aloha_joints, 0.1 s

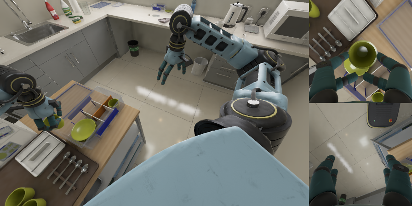R joints 62 75 -45 118 -88 109 130, 399 -331 231, 0 0 -100, 0 100 0, 112, tips 19 -66 131, 19 66 131, -19 66 131, -19 -66 131. L joints 80 41 -76 97 -106 106 40, 502 214 164, 3 20 -98, 98 -21 -1, 58, tips 18 42 131, 19 -32 132, -19 -13 105, -19 13 106. Torso joints 710. Base. Camera 113 -39 578, 46 -31 -83, -55 -83 0
[1.389, 0.723, -1.335, 1.688, -1.850, 1.843, 0.696, 0.52, 0.018, 0.042, 0.131, 0.019, -0.032, 0.132, -0.019, -0.013, 0.105, -0.019, 0.013, 0.106, 1.076, 1.309, -0.784, 2.060, -1.539, 1.899, 2.277, 1.00, 0.019, -0.066, 0.131, 0.019, 0.066, 0.131, -0.019, 0.066, 0.131, -0.019, -0.066, 0.131, 0.710, 0.000, 0.000, 0.000]

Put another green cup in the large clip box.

[1.464, 0.435, -1.416, 1.414, -1.846, 1.805, 0.736, 0.38, 0.018, 0.034, 0.131, 0.019, -0.019, 0.129, -0.019, -0.013, 0.106, -0.019, 0.013, 0.107, 1.076, 1.311, -0.783, 2.060, -1.535, 1.898, 2.276, 1.00, 0.019, -0.066, 0.131, 0.019, 0.066, 0.131, -0.019, 0.066, 0.131, -0.019, -0.066, 0.131, 0.710, 0.000, 0.000, 0.000]
